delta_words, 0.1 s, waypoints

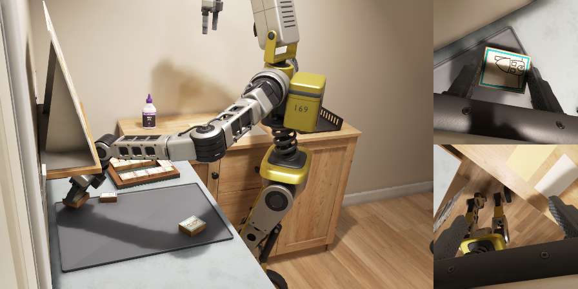R -6 305 1789, 0 100 0, 31 0 95, 110. L -370 692 1075, -50 85 17, 32 0 95, 61. Base. Camera 756, 3 42 91, 100 -7 0

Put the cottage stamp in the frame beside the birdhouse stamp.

R right 0 L right 16 up 10 away 32 cw 6 close 9 B500500500
